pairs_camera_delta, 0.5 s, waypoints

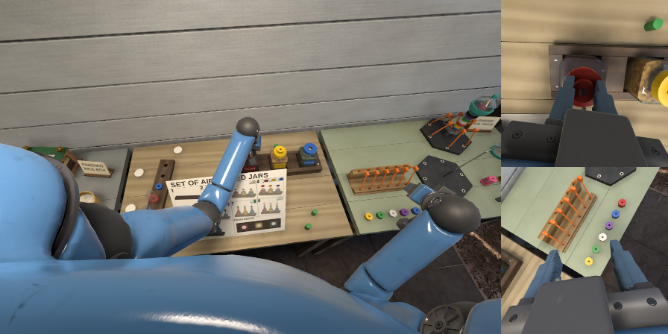R 515 87 612, 46 -4 88, 71 61 -35, 68. L -6 -69 894, 1 27 96, 100 2 -2, 28. Base. Camera 888, 0 -51 -86

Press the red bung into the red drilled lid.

R: position x=+0 y=-3 z=+4 rotation rx=-0.3 ry=+0.0 rz=+0.0 grip=+1 | L: position x=-1 y=+10 z=+15 rotation rx=-1.2 ry=+0.0 rz=+0.4 grip=-11
